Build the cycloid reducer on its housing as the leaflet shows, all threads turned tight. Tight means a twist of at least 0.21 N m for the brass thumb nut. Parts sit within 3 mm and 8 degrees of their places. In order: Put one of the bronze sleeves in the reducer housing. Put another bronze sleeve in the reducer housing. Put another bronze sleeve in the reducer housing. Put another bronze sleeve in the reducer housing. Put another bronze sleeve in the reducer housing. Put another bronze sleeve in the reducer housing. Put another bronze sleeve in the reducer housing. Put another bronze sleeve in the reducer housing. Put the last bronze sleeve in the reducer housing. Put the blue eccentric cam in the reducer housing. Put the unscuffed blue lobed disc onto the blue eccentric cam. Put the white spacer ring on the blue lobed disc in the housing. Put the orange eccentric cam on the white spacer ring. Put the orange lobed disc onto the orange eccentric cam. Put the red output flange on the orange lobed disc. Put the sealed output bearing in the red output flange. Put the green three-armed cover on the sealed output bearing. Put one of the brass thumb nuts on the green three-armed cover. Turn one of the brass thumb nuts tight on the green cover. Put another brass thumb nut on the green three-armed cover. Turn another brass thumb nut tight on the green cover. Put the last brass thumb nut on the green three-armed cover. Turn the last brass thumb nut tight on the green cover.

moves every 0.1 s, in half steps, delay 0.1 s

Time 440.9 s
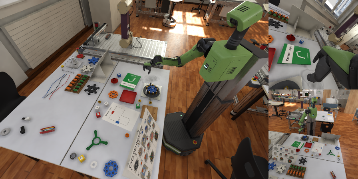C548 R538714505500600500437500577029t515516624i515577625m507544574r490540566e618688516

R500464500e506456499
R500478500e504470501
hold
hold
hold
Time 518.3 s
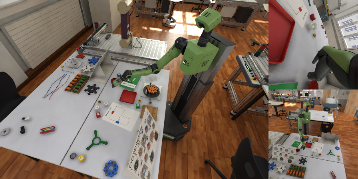C548 R457755492462583541426500432021t515521624i515572625m506543574r490540567e560710512

hold
R495492511492512494500
R492486523486526488500
R490480529482532488500
R493482529483532489500
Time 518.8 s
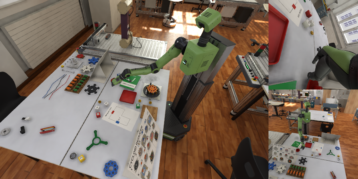C548 R456754494471587540419500441021t515521624i515572625m506543574r490540567e558709512

R492482531483532489500
R490482529482534491500
R491484528481534492500
R493484529483534493500
R496486528483534493500
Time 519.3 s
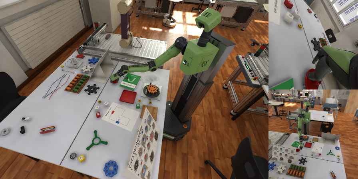C548 R454750501489594531405500467021t515521624i515572625m506543574r490540567e553704515

R494484527483534496500
R494484527482534498500
R494486527482534498500
R496486528484534499500
R496486528483534501500
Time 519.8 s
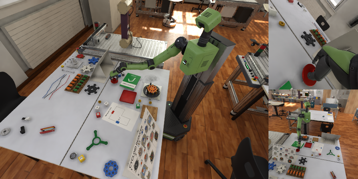C548 R453746508500598518400500498021t515521624i515572625m506543574r490540567e549701518

R497486527483536501500
R497486527483534503500
R497486527483534503500
R498488525485532504500
R499492516491520503500
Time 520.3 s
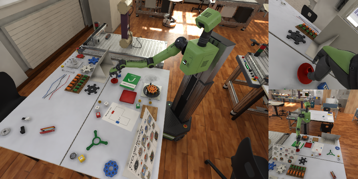C548 R452743514501600503404500529021t515521624i515572625m506543574r490540567e548699521

R500498507497508501500
hold
R500498500
R502502501
R502514501500498500500
R500530500502496501500
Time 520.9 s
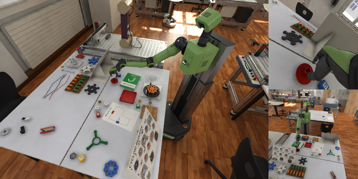C548 R452742515500600500406500535021t515521624i515572625m506543574r490540567e548699522

R501536498500494500500
R501534498
R500528500500496500500
R500524500
R500514500
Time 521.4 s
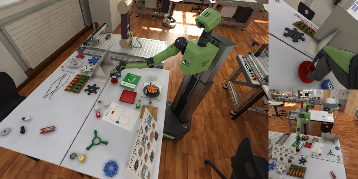C548 R452750515500600500405500531021t515521624i515572625m506543574r490540567e549699522

hold
hold
hold
Rt500505500i500496500
hold
hold
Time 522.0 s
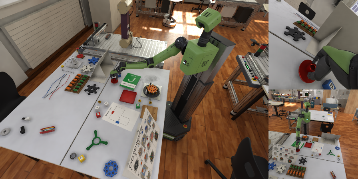C548 R452752515500600500405500531018t515523624i516570625m506543574r490540567e549700521

Rt500504500i500496500
Rt499499500
Rt500499500i499500500
Rt500506499i500495499m500500499r500500499
Rt501513497i501488497m500500497r500500497
Rt501517495i502484495
Rm500500497r500500497
R502490501500502500500t501517495i503484495m500500497r500500497
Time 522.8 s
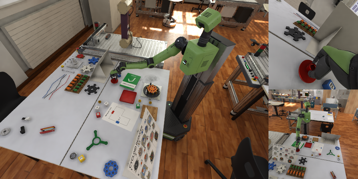C548 R452752515500600500405500531012t515527624i515566625m506543572r490540564e549700521

R505470503500504500500m500500497r500500497
R513448516499512502500m500500497r500500497
R528432538499524502500m500500497r500500497
R540432555500532500500
R546438561500536500500m500500497r500501497
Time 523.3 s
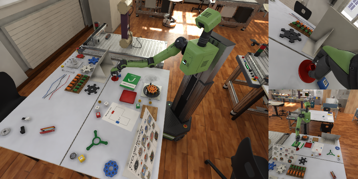C548 R455743519500600500408500539012t515528624i516566625m506543567r490540560e551701526

R545450559501536498500
R543456558501538498500
R540462555500538500500m500501498r500501499
R538466554500538500500
R536470548501538498500
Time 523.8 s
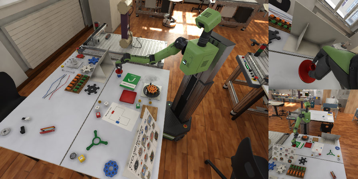C548 R466731534499600500425499566012t515528624i516566625m506544564r490541557e555700538

R532472543499536497500t503517495i501484495m500501499r500501499
R522480532501526498500
R513490516500514500500
R504496505500504500500
hold
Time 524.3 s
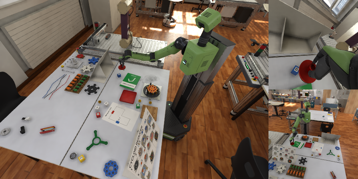C548 R473725543500600500444500583013t515528624i515566625m506545562r490543556e556697544

R500498500
B497500501
B490500505
B478500510
B466500516
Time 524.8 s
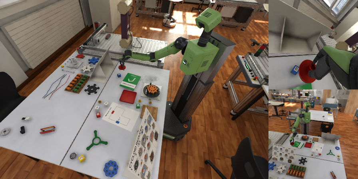C548 R473726543500600500444500583013t516528624i515566625m506545562r490543556e557697544

B455499520
B446499524
B439499527
R501498498 B434498529
B431498533
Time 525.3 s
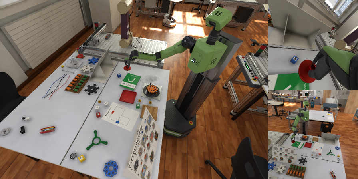C548 R490725540500600500438500578013t516528624i515566625m506545562r490543556e573697548

B430498532
B432498530
B436498529
B442499526
B451499522
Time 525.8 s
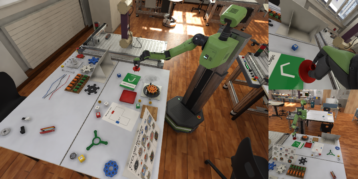C548 R516725538500600500429500571013t516528624i515566625m506545562r490543556e597697555

B460499519
B471499514
R498500499 B483500507
B493500504
B496500512
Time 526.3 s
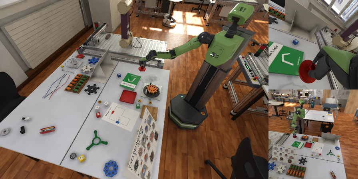C548 R530725539500600500425500566013t516528624i515566625m506545562r490543556e609697560

B492500527
R501498496 B486499544
B480499556
B477499566
B475498571
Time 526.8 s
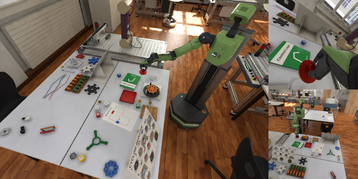C548 R532725522500600500418500558013t516528624i515566625m506545562r490543556e609697552

R501498498500498500500t501517496 B474498576
B474498574
B475498569
B478499562
B482499551
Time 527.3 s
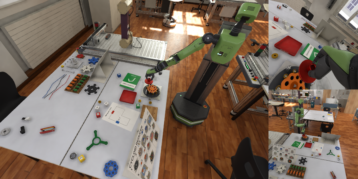C548 R547725486500600500406500534013t515528624i515566625m506545562r490543556e613698535

R497500501 B487499538
B492499524
R499500502500502500500
hold
hold
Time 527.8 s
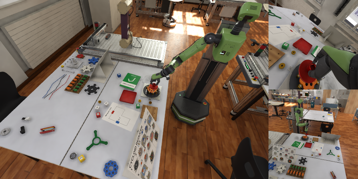C548 R556725471500600500403500523013t515528624i515566625m506545562r490543556e616697528

hold
hold
hold
R500498500
hold
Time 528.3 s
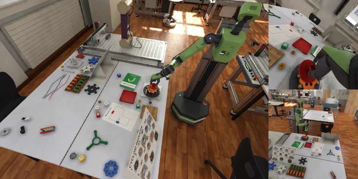C548 R556725472500600500403500524013t515528624i515566625m506545562r490543556e616697528

hold
R502514523502510501500 B500500500
R502532547502520501500
R501548556503522502500
R500548550503516502500
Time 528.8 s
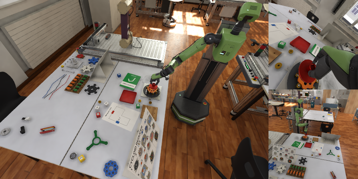C548 R556729476500600501405499530013t515528624i515566625m506545562r490543556e616698531

R501532532502510501500
R501512513
hold
hold
R500502500498504499500
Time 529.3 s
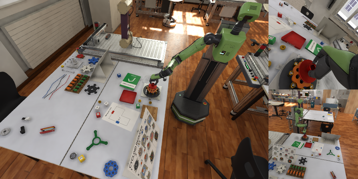C548 R556736483499600502407498538013t515528624i515566625m506545562r490543556e617700536

R500506500497510498500
R500514500
R500520500
R501524503498500499500
R501524503
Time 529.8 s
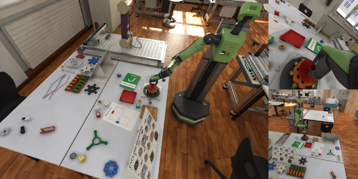C548 R556738483500600501409500542013t515528624i515566625m506545562r490543556e618700535

R500524500498500499500
R500522500
R500514500
hold
hold
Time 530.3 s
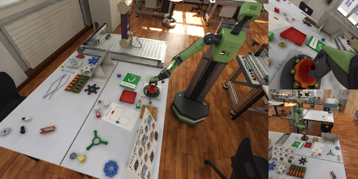C548 R556744483501600499409501542013t515528624i515566625m506545562r490543556e619701535

hold
R503500499t500509498i501492498
Rt500501500i500499500
Rt500498500i500501500
R500500500500500500500t500497500i500502500
Rt500496500i500503500
Rt500494500i500505500m500499503r500499502
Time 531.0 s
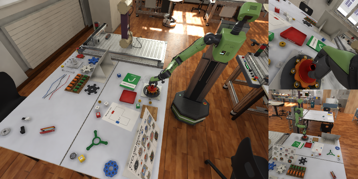C548 R556744483501600499409501542017t515525625i515568625m506545562r490543556e619701535

Rt500496500m500499506r500499505
Rr500499505
Rm500500506r500499505
Rm500500506r500499505
R501490498500502500500r500499505
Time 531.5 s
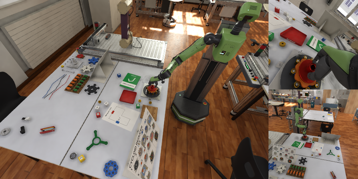C548 R556744483501600499409501542023t515521625i515573625m506544569r490541562e619701535

R499474497500506500500m500499503
R498458484500498500500m500500502
R498452463500482500500
R498450446500468500500
R499450437499462502500
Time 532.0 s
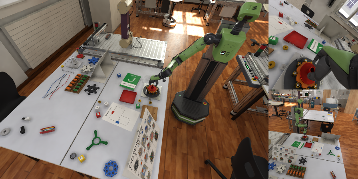C548 R555736478501600499407501536023t515520625i515573625m506544574r490541566e618700533

R498452431499460502500
R497452428500462500500
R496452430500464500500
R497458436500470500500
R498470453499478502500
